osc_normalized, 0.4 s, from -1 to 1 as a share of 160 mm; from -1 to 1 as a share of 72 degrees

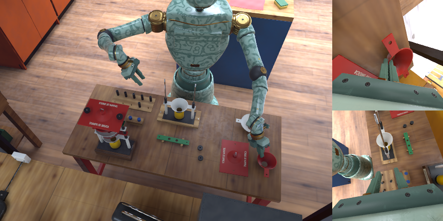R 480 -289 285, 8 52 -85, 99 -14 0, 36. L 748 372 42, 42 31 -85, 68 51 53, 2. Base. Camera 1405 -39 1365, -56 -8 -82, -9 100 -3

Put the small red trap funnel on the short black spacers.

[0.000, 0.000, 0.000, 0.000, 0.000, 0.000, 0.34, -0.070, -0.131, 0.235, 0.001, 0.002, -0.090, 1.00, 0.000, 0.000, 0.000]
